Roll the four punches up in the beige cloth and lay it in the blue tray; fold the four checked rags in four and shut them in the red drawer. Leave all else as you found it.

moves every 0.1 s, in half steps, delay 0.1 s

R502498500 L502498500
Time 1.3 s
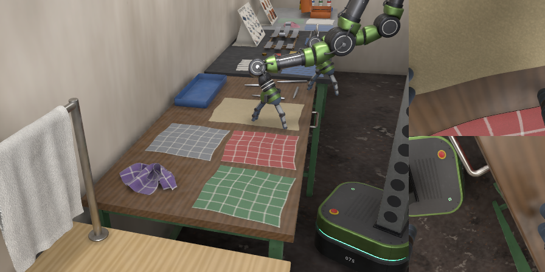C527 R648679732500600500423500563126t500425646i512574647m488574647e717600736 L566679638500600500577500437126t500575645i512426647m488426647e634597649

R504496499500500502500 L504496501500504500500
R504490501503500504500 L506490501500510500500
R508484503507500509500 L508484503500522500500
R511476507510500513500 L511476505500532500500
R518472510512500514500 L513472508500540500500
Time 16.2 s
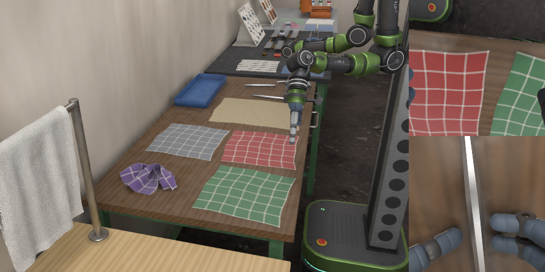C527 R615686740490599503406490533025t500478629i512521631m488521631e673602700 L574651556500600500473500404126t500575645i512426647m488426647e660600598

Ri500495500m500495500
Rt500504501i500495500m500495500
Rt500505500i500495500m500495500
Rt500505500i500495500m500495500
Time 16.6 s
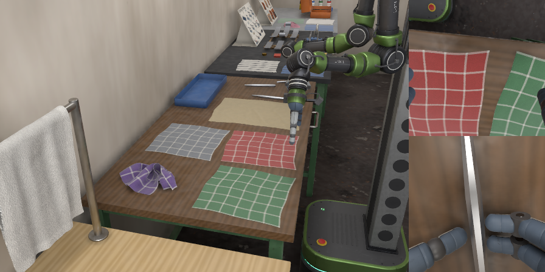C527 R615686740490599503406490533016t500483629i512516631m488516631e673602700 L573651556500600500473500404126t500575645i512426647m488426647e660600598

Rt500505500i500495500m500499500
Rt500501499i500499499m500499499
Rt500504497i500497498m500496498
R502498499t500507495i500494496m500494496
R502494499501500502500m500493496
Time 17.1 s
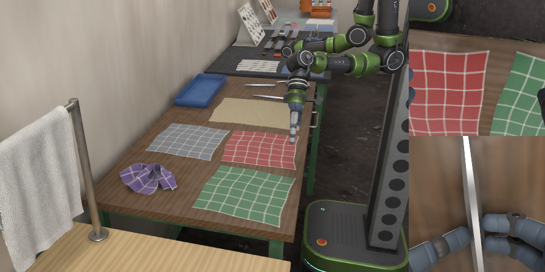C527 R615686740490599503406490533010t500486629i512513631m488513631e673602700 L573651556500600500473500404126t500575645i512426647m488426647e660600598

R502488499t500507496i500493497
R504484499i500494497m500494498
R502478499501500504500
R502472499t500506497
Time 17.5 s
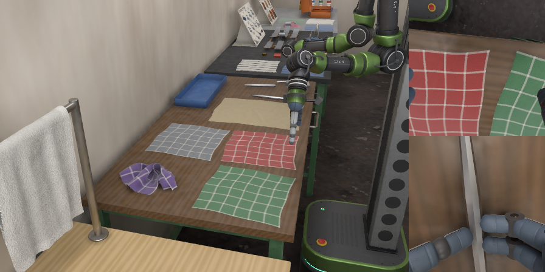C527 R615685740490599503406489533007t500488628i512511630m488512630e674602699 L573651556500600500473500404126t500575645i512426647m488426647e660600598

R499468498502500506500i500494497m500494497
R498464494502500508500
R498466492503500510500
R497470490
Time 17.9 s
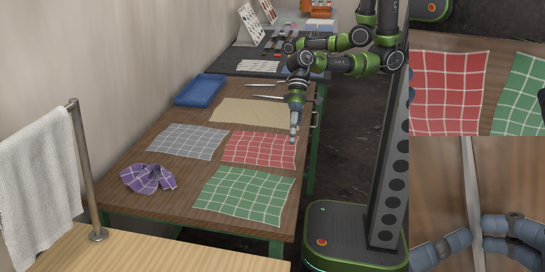C527 R615681740487599504406487533006t500488628i512511630m488511630e676602698 L573651556500600500473500404126t500575645i512426647m488426647e660600598

R498478494502500506500
hold
R501494498
hold
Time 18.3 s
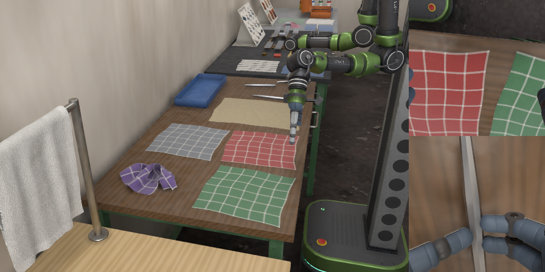C527 R614677739484599505407483532006t500488628i512511630m488511630e678602697 L573651556500600500473500404126t500575645i512426647m488426647e660600598

hold
R493496483
R484494465
R470492440
R461492420501498502500
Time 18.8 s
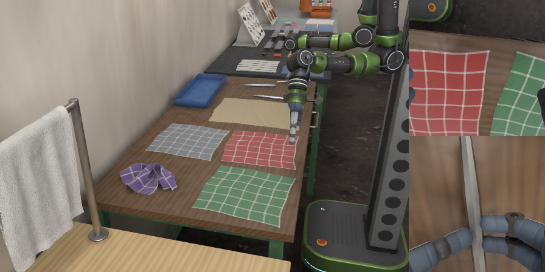C527 R613677737483598505407483532006t500488628i512511630m488511630e678602697 L573651556500600500473500404126t500575645i512426647m488426647e660600598

R458492418
R470494440
R484496467
hold
